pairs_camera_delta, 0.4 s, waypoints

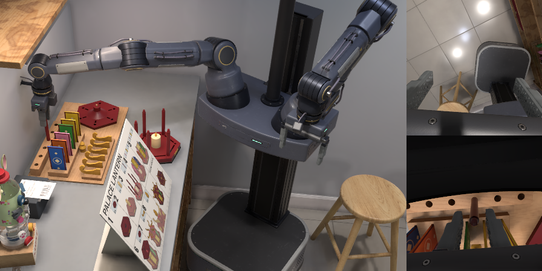R -567 -56 1904, -11 78 62, 8 -61 79, 30. L 285 47 1552, -5 78 62, -82 -39 43, 110. Base. Camera 1292, 5 -78 -62

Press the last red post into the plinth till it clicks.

R: position x=-3 y=+45 z=+37 | L: position x=+0 y=+0 z=+0 | base forward=+0 left=+0 turn_left=+0.0
